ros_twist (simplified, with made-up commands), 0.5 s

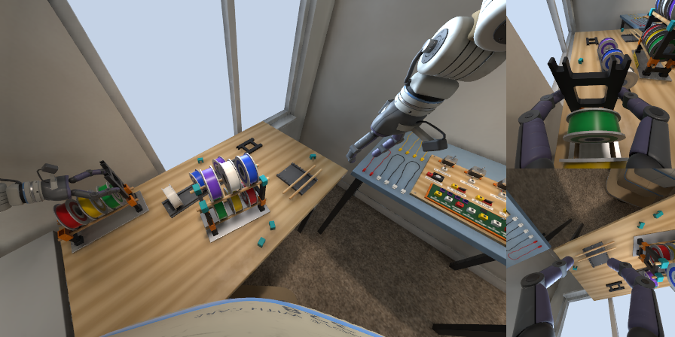R 417 -270 1106, 17 0 -99, -28 96 -5, 52, tips 0 -34 146, 0 34 147. L 437 499 944, 60 -67 -44, -75 -66 0, 81, tips 0 50 146, 0 -48 146. Base. Camera 98 5 1400, 67 2 -74, 3 -100 0

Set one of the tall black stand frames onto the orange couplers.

right_twist: {linear: {x: 0.000, y: 0.000, z: 0.000}, angular: {x: 0.00, y: 0.00, z: 0.00}}
right_gripper: {position: 0.052}
right_thumb: {thumb_x: 0.000, thumb_y: 0.000, thumb_z: 0.000}
right_index: {index_x: 0.000, index_y: 0.000, index_z: 0.000}
left_twist: {linear: {x: -0.002, y: -0.005, z: -0.007}, angular: {x: -0.02, y: 0.00, z: 0.00}}
left_gripper: {position: 0.066}
left_thumb: {thumb_x: 0.000, thumb_y: 0.000, thumb_z: 0.000}
left_index: {index_x: 0.000, index_y: 0.000, index_z: 0.000}
cmd_vel: {linear: {x: 0.000, y: 0.000}, angular: {z: 0.000}}
